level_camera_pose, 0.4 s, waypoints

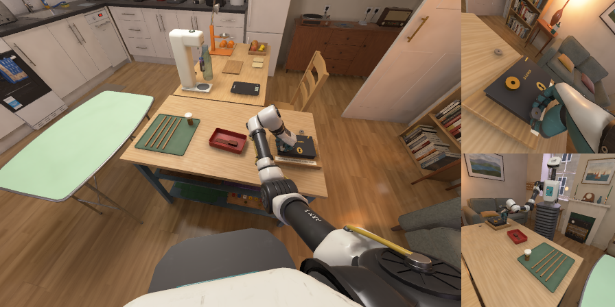R 261 587 485, -1 100 0, 99 1 -12, 18, tips 13 30 124, 23 64 125, 6 62 125, -10 42 56, -22 42 51. Base. Head -9 50. Camera 1424, 0 79 61, 100 -1 0
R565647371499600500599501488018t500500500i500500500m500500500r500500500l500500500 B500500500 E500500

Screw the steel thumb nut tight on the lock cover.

R566647372500600500596500473027t500494500i500505500m500506500r501499501l500499501
